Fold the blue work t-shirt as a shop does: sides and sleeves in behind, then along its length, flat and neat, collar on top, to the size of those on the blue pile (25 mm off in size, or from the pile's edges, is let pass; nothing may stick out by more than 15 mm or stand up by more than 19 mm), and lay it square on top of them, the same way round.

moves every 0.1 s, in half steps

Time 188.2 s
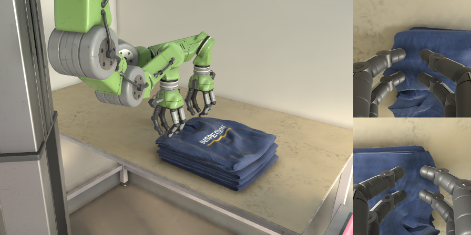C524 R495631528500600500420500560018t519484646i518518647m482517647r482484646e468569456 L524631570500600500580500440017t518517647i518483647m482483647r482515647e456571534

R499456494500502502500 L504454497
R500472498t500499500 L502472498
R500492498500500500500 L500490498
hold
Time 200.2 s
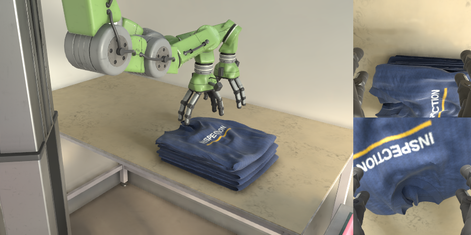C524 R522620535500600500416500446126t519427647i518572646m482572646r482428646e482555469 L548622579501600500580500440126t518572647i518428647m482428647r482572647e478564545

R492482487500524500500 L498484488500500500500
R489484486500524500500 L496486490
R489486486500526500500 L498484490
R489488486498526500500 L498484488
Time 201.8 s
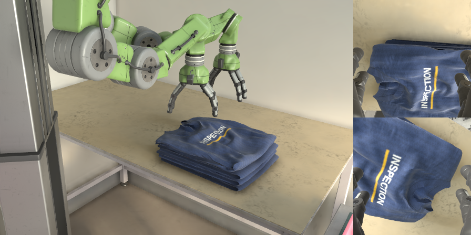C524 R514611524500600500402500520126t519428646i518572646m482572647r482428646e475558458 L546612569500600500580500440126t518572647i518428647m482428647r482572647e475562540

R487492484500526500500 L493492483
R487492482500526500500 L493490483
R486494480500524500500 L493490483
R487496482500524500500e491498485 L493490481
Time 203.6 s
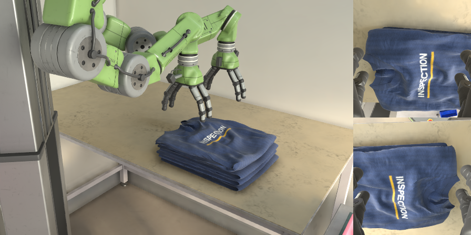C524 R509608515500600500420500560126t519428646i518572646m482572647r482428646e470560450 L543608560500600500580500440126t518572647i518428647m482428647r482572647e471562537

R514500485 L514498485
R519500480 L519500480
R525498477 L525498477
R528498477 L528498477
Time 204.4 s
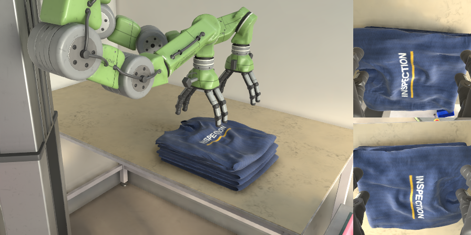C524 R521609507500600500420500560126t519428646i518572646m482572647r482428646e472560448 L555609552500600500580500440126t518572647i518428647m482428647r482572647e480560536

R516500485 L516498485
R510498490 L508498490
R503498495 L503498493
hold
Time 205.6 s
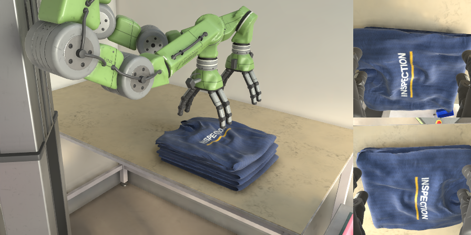C524 R522608504500600500420500559126t519426646i518574646m482574647r482426646e472560446 L554608552500600500580500440126t518574647i518426647m482426647r482574647e480560536

R491490481 L466490528
R488490478 L463490531
R488490478 L461488531
R490488477 L463488533
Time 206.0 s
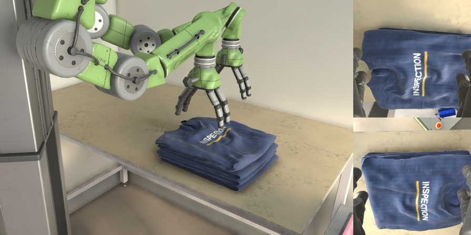C524 R520606499500600500420500559126t519426646i518574646m482574647r482426646e470559443 L546605560501600500580499440126t518574647i518426647m482426647r482574647e474560537

R490488477 L463490533
R488490478 L463490533
R488490478 L461488533
R488488478 L461488533
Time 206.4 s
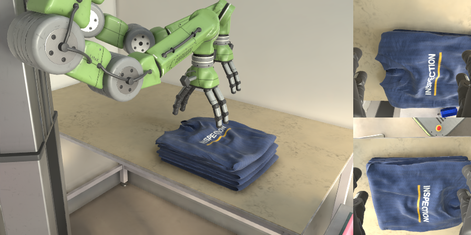C524 R518603494500600500420500559126t519426646i518574646m482574647r482426646e467558440 L538603567501600500580499440126t518574647i518426647m482426647r482574647e469559538

R488490478 L461488533
R488490478 L461490531
R488490476 L463490531
R490488477500502500500 L463488533
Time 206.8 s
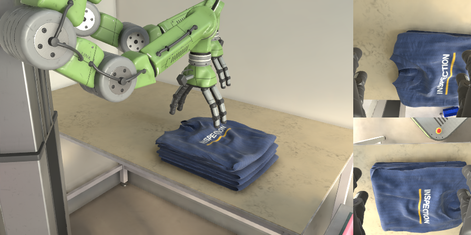C524 R516601489500600500420500560126t519426646i518574646m482574647r482426646e464557436 L529601575500600500580500440126t518574647i518426647m482426647r482574647e464558539

R488490478 L461488533
R488490478 L461488533
R488490478 L461488533
R490488477 L461490531
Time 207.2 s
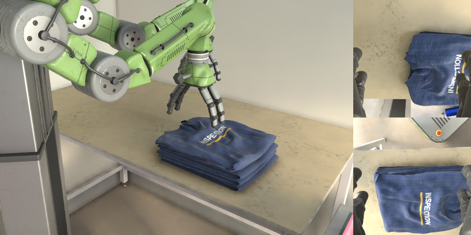C524 R514599485500600500420500560126t519426646i518574646m482574647r482426646e461556433 L521599582501600500580499440126t518574647i518426647m482426647r482574647e460557539

R488490478e488504488 L463490533
R488490478 L463488533
R490490479 L466490528
R491492481 L470490524
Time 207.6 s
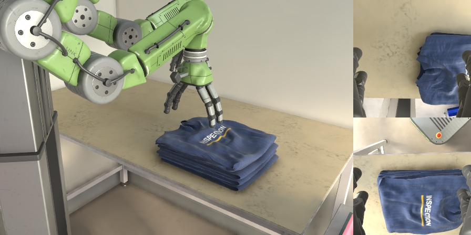C524 R512597480500600500420500560126t519426646i518574646m482574647r482426646e458556430 L514597589500600500580500440126t518574647i518426647m482426647r482574647e458555540

R491494485 L477494518
R494496491 L484496513
L491498506
hold
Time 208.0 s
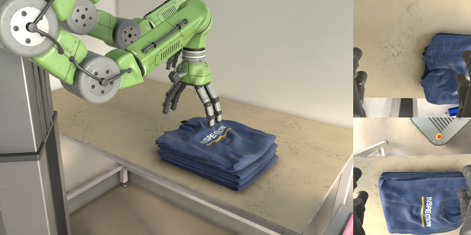C524 R511596479500600500420500560126t519426646i518574646m482574647r482426646e457555429 L511596591500600500580500440126t518574647i518426647m482426647r482574647e457554540

hold
R498498498
R498498498500500498500
hold
hold
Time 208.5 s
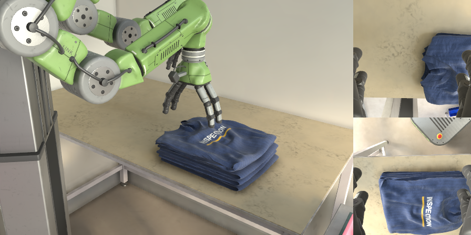C524 R511596479501600500420500560126t519426646i518574646m482574647r482426646e456555429 L511596591500600500580500440126t518574647i518426647m482426647r482574647e457554540

hold
L498498498
hold
hold
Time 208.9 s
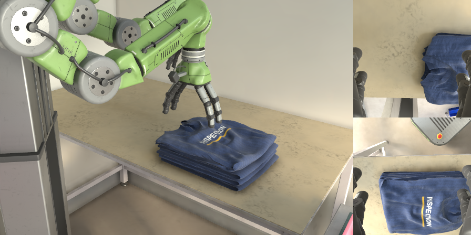C524 R511596479501600500420500560126t519426646i518574646m482574647r482426646e456555429 L511596591500600500580500440126t518574647i518426647m482426647r482574647e457554540

hold
hold
hold
hold
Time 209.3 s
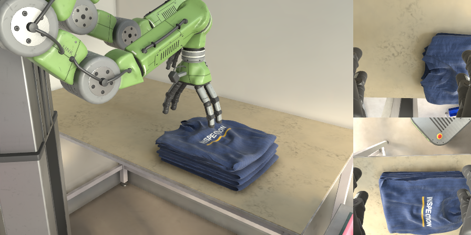C524 R511596479501600500420500560126t519426646i518574646m482574647r482426646e456555429 L511596591500600500580500440126t518574647i518426647m482426647r482574647e457554540

done
